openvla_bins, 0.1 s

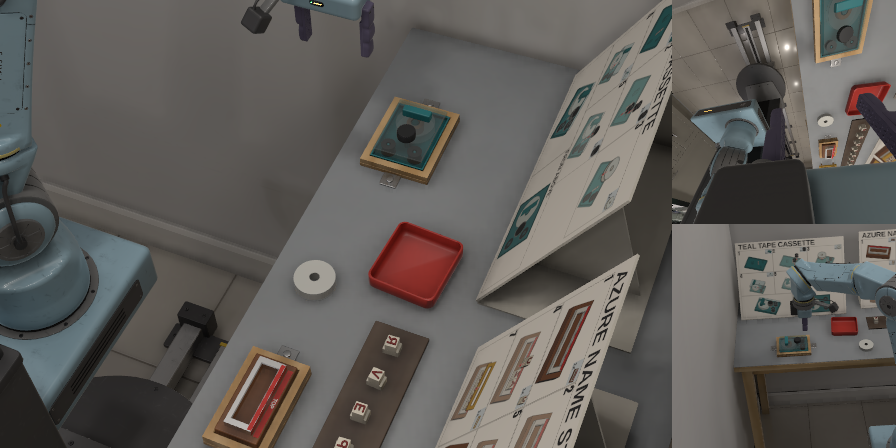R -33 -241 1398, 6 62 78, 91 29 -29, 72. Camera 1146, -6 -62 -78

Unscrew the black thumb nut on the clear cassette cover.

128 128 128 128 128 128 117
